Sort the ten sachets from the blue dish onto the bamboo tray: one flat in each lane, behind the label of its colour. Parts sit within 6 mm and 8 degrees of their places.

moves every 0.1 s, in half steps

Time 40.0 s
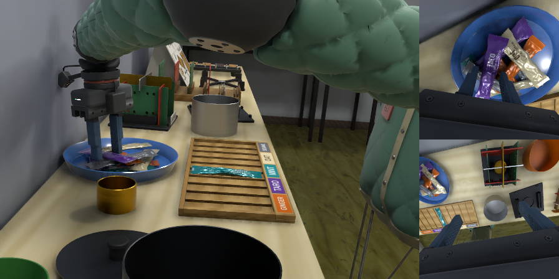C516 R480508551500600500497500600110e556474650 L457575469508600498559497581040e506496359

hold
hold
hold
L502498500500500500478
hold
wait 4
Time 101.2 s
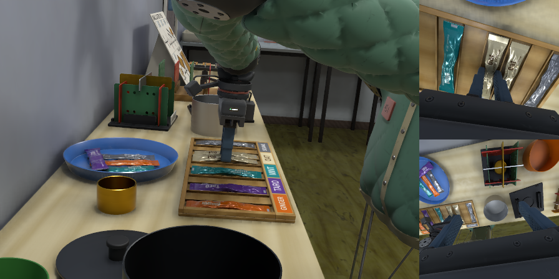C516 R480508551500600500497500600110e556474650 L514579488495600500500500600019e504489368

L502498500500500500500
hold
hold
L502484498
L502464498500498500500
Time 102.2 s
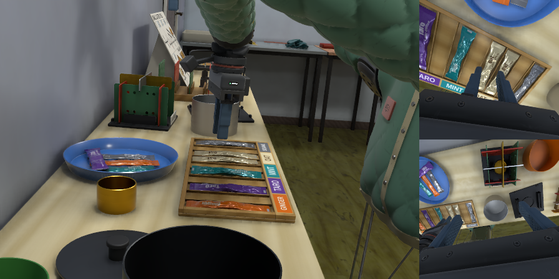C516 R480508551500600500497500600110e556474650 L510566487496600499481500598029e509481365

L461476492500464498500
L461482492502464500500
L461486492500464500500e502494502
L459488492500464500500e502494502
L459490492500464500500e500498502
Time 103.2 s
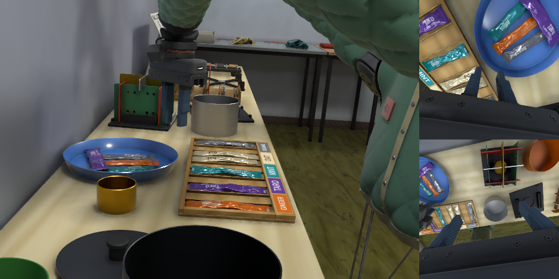C516 R480508551500600500497500600110e556474650 L486561484499600498421501561029e511478364

L459498490502464500500e497500506
L457498490500464500500
L459496494500466500500
L459498492500466500500
L457496492500464502500
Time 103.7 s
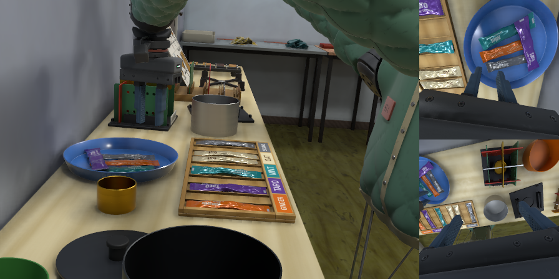C516 R480508551500600500497500600110e556474650 L474561482501600498405501531029e511477365

L457496492500464502500
L459498492500464500500
L459498490500464500500e489506515
L457498492500464500500e491502515
L457498492502464500500e490504517
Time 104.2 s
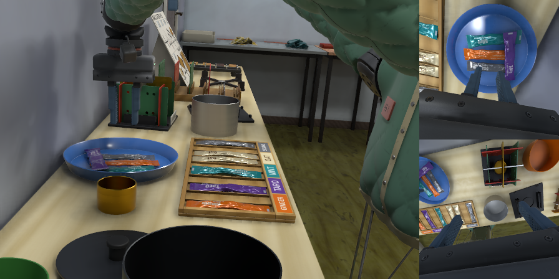C516 R480508551500600500497500600110e556474650 L462561480502600498400502497029e510476367

L455500492502464500500
L457500492500472500500
L461502492500480500500
L471502495500488500500
hold
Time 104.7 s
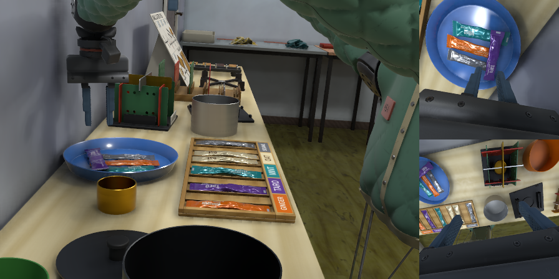C516 R480508551500600500497500600110e556474650 L450562478503600499404503474029e508478370

hold
hold
L501514492500500502510
L499534488500498500500
L499548488
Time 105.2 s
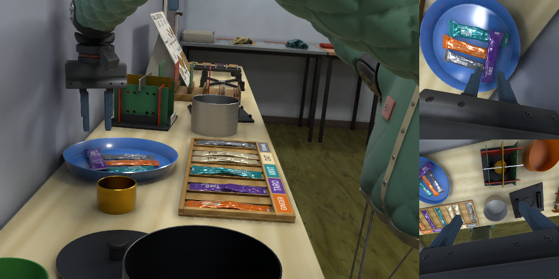C516 R480508551500600500497500600110e556474650 L450566477503600499404502473038e507480369

L499550490e484530506
L501546494502500500500e486526505
L504534498
L504524498
L502518498
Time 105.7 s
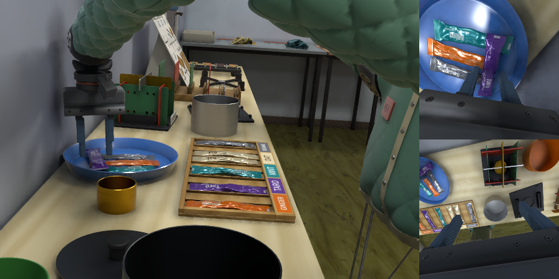C516 R480508551500600500497500600110e556474650 L450577476503600500404503473039e505484369

L502508498
hold
hold
L502496500500500500479
hold
hold
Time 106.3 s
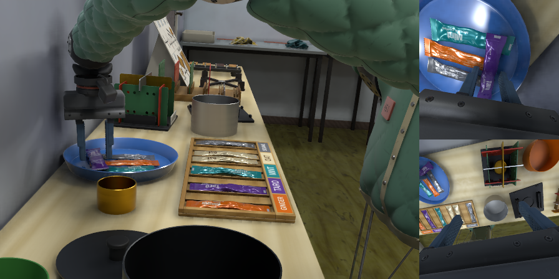C516 R480508551500600500497500600110e556474650 L450579476503600500404503473039e505485369

L502498498
hold
hold
L502496498
L502486498
L502474498
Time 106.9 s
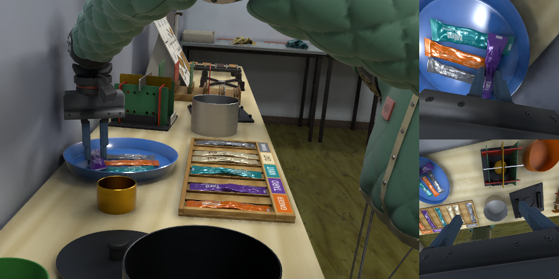C516 R480508551500600500497500600110e556474650 L450578476503600500404503473018e505485369

L502460500500500502500
L502452500500500504500
L502452498500500504500
L502458498500500504500
L500474498
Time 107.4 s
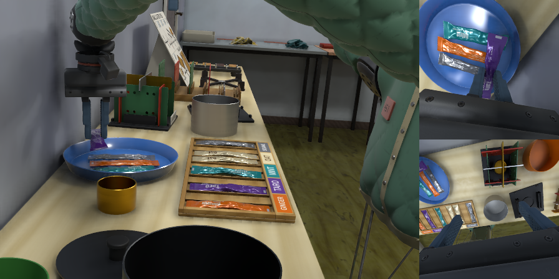C516 R480508551500600500497500600110e556474650 L450567476500600500404500473018e508480368

hold
hold
hold
hold
hold
hold
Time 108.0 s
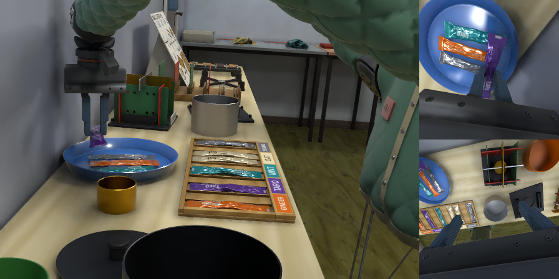C516 R480508551500600500497500600110e556474650 L450566476500600500404500473018e508480368

L508480497e499494508
L516466494500504500500
L535468491500518500500
L553484485500530500500
L555492483500536500500
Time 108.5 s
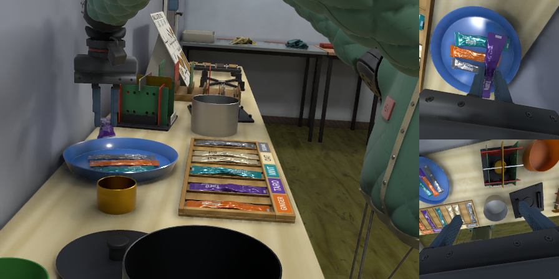C516 R480508551500600500497500600110e556474650 L456561474500600500401500484018e511477364

L551496485500538500500
L547496485500536500500e506510479
L549498485500538500500e508508479
L549496487500538500500e508510479
L549496485500538500500e506514479
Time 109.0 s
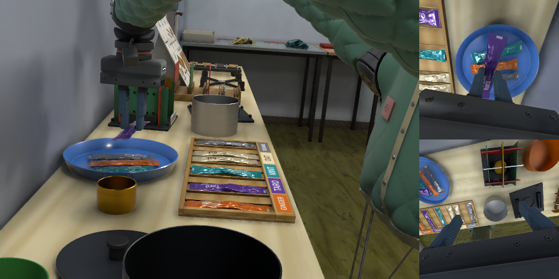C516 R480508551500600500497500600110e556474650 L468561471499600500401499517018e515478356

L547496485500538500500e506514479
L547498485500538498500e506512479
L549498487500538498500
L549496487500538500500
L547498485500538500500
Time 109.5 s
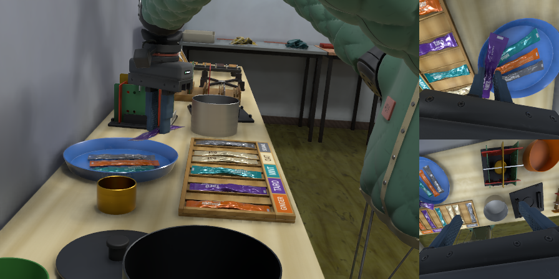C516 R480508551500600500497500600110e556474650 L482561468499600500415500553018e519480349

L549498485500538500500
L549498485500538500500
L549498485500538500500e508510483
L547500487500538498500e507510485
L545502488500536498500e505514485
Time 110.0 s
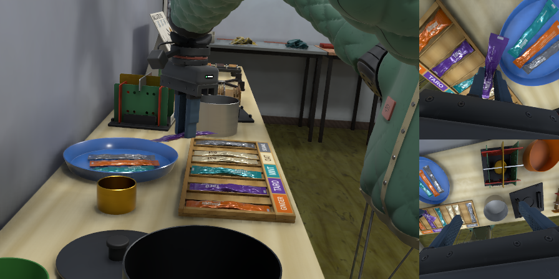C516 R480508551500600500497500600110e556474650 L494561464499600500440500580018e522482343

L547504485500538500500e505518485
L547506485500538500500e504518484
L547510485500538500500e504518484
L545514488500538500500e503520486
L543518488500538500500e501522488
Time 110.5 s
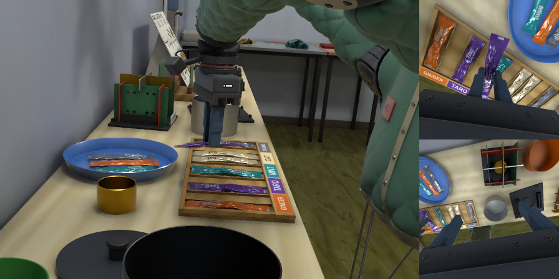C516 R480508551500600500497500600110e556474650 L507564461499600500472500596018e525485338

L539524488500536500500
L533534491500532500500
L527544491500528498500
L514544495500518498500
L506538497500508500500e486524503
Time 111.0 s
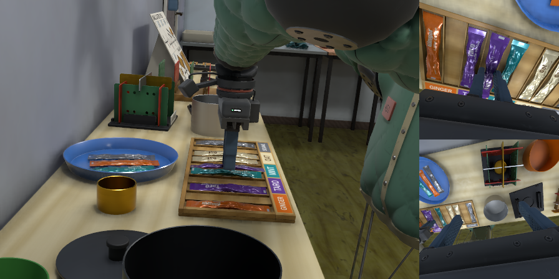C516 R480508551500600500497500600110e556474650 L514573459499600500498500600018e524492336

L504528500e488514505
L502518498
L502508498
hold
hold
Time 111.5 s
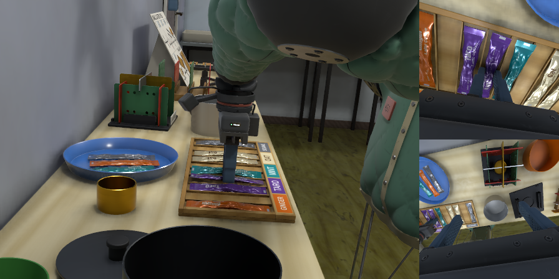C516 R480508551500600500497500600110e556474650 L514579459499600500500500600018e522494337

hold
hold
L502498500500500500511
hold
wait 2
L502488498
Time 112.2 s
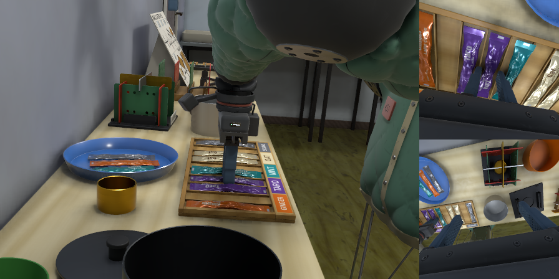C516 R480508551500600500497500600110e556474650 L514579459499600500500500600029e522494337

L502470498
L494452503
L483436510500498500500e505472508
L464436522500494500500e496466520
L441444534500494500500
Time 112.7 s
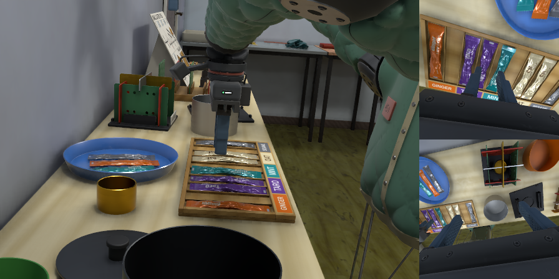C516 R480508551500600500497500600110e556474650 L508565462499600500497500600029e524487339

L428464541500494500500
L420478546500492500500
L418488546500492500500e457498558
L416492546500494502500e458500562
L416496548500494502500e458506562
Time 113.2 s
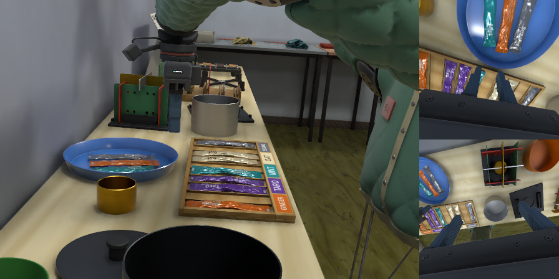C516 R480508551500600500497500600110e556474650 L485561475500600499491501600029e514485353

L418500548500492502500e458512562
L420500546500494502500e460514560
L428502541500494502500e463516556
L443508532e469518549
L458512524e475518537
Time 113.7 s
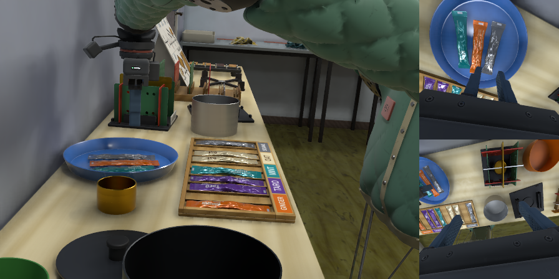C516 R480508551500600500497500600110e556474650 L466562486500600499486501599029e505487367

L475510512502498500500e482518524
hold
L500498498500500502500
hold
L502498500
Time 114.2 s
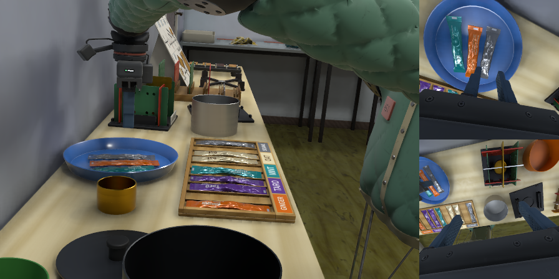C516 R480508551500600500497500600110e556474650 L464564488499600499486501599029e504488369

L498506498500500500504
L490522497
L488538497502500500500
L490546497
L494546497
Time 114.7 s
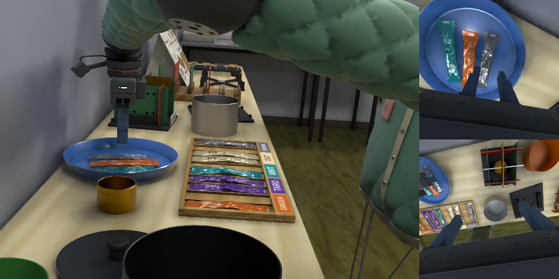C516 R480508551500600500497500600110e556474650 L461572487500600500486500599033e502493370

L500540498e487526511
L502532500e489520511
L502522498e491518509
L502512500
L502502504
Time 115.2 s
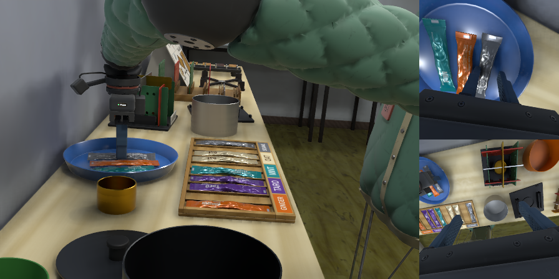C516 R480508551500600500497500600110e556474650 L461580488500600500486500599034e500496371

L501498508
L499498510
L501496508
L502492504
L502490496
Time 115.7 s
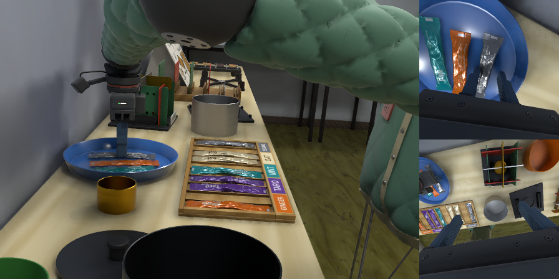C516 R480508551500600500497500600110e556474650 L460579490500600500486500599033e500496372

L503492488
L504498484
L503506490
L502508496
L502504498
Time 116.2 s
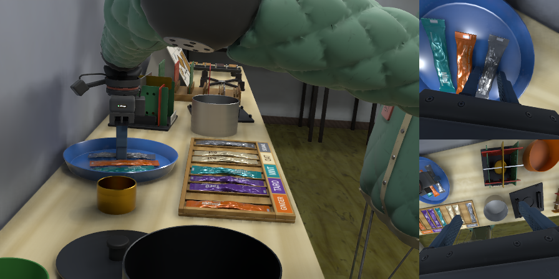C516 R480508551500600500497500600110e556474650 L461581487500600500486500599033e500497371

L502500498
hold
hold
L502498498500500500485
hold
hold
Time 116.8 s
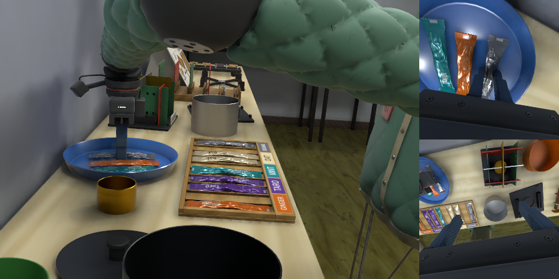C516 R480508551500600500497500600110e556474650 L461581487500600500486500599019e500497370

hold
L502494500
L502486500
L502474498
L504460498
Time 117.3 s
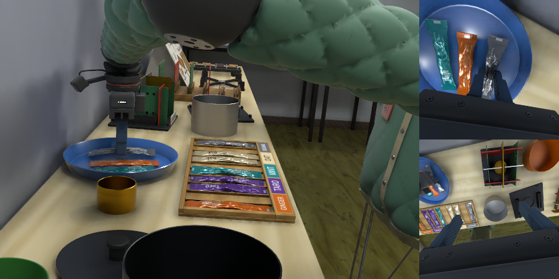C516 R480508551500600500497500600110e556474650 L461578487500600500486500599019e501496370

L504452498e504482504
L502452498e503482508
L502460498e501490506
L502474500
hold
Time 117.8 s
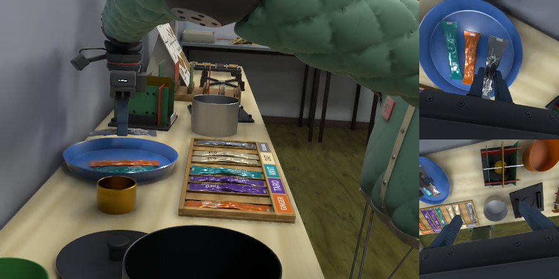C516 R480508551500600500497500600110e556474650 L461568487500600500486500599019e502491370

hold
hold
hold
hold
hold
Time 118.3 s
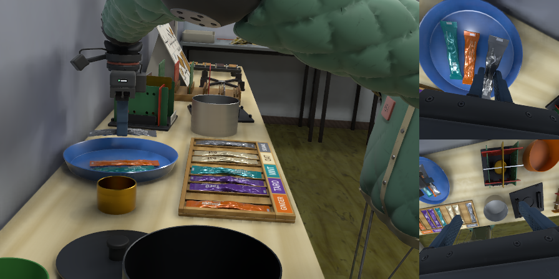C516 R480508551500600500497500600110e556474650 L461568487500600500486500599019e502491370

hold
hold
hold
hold
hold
